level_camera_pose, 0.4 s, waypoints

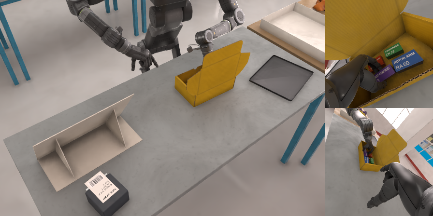R -74 923 1130, 18 98 0, 98 -18 0, 72, tips 15 -12 123, 16 106 124, 6 44 74, -10 40 67, -21 39 60. L 260 1088 1241, -3 100 3, -54 -4 84, 30, tips 17 -19 125, 24 -65 125, 6 -63 122, -10 -43 56, -22 -41 51. Base. Camera 1117, 1 73 68, 100 -1 0
R481731533518598500598482500072t500500500i500500500m500500500r500500500l500500500 L565772560497600503446496584030t500500500i500500500m500500500r500500500l500500500 B500500500

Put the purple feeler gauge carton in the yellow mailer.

R482731532518598500598482500071m500499500 L565757561496600506446493584038t500501499i500494501m500493502r500500501l501501501
